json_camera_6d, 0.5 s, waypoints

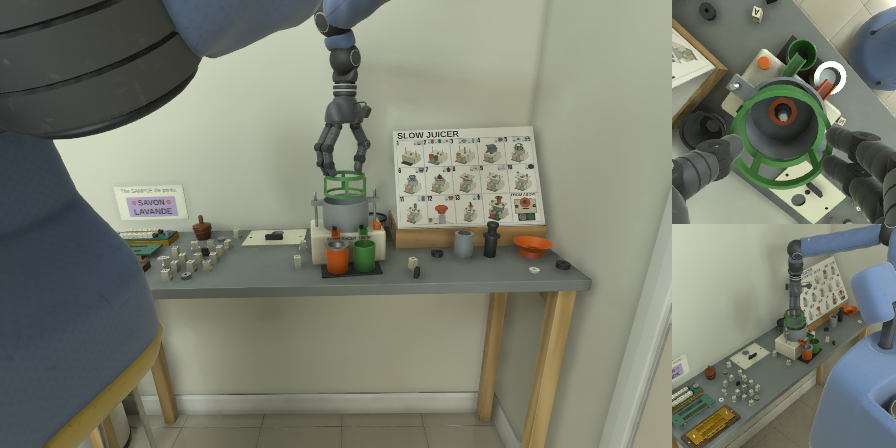R 22 -154 957, 0 95 31, -77 20 -60, 77, tips 0 -50 177, 15 49 178, -15 49 178. Base. Camera 426, -4 -94 -33
{"arm": {"position": [0.022, -0.154, 0.957], "rotation": [0.633, 0.242, -0.736, -0.774, 0.196, -0.602], "gripper": 0.077, "thumb": [0.000, -0.050, 0.177], "index": [0.015, 0.049, 0.178], "middle": [-0.015, 0.049, 0.178]}, "base": [0.000, 0.000, 0.000]}

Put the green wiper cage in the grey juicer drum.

{"arm": {"position": [0.022, -0.148, 0.955], "rotation": [0.633, 0.236, -0.738, -0.774, 0.191, -0.603], "gripper": 0.062, "thumb": [0.000, -0.034, 0.174], "index": [0.015, 0.037, 0.177], "middle": [-0.015, 0.036, 0.177]}, "base": [0.000, 0.000, 0.000]}
